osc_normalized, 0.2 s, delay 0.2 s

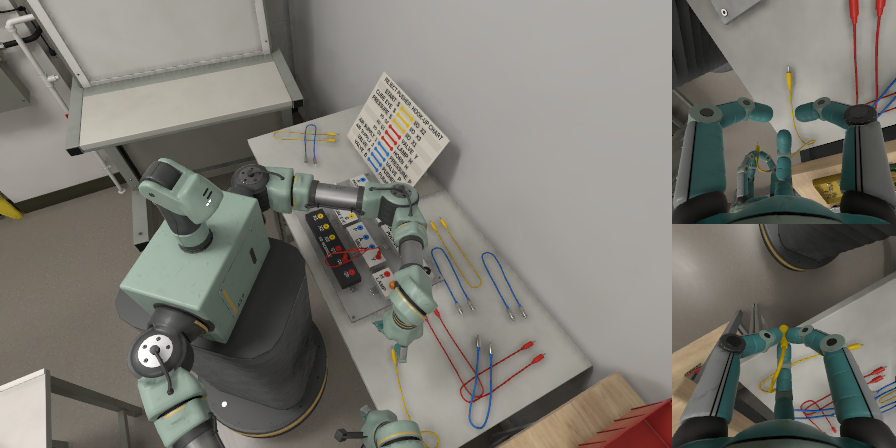R 466 -190 67, -19 18 -96, 26 96 13, 6, tips 0 -11 145, 9 5 145, -10 6 144. L 480 6 140, 0 0 -100, 69 73 0, 28, tips 0 22 133, 19 -11 132, -19 -11 132. Base. Camera 410 -307 1044, -16 55 -82, 96 28 0

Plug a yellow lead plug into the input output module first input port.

[-0.015, 0.003, -0.001, 0.000, 0.000, 0.000, 0.69, 0.000, 0.000, 0.000, 0.000, 0.000, 0.000, 0.000, 0.000, 0.000, -0.002, -0.003, 0.001, 0.000, 0.000, 0.000, 0.60, 0.000, 0.000, 0.000, 0.000, 0.000, 0.000, 0.000, 0.000, 0.000, 0.020, -0.015, 0.005]
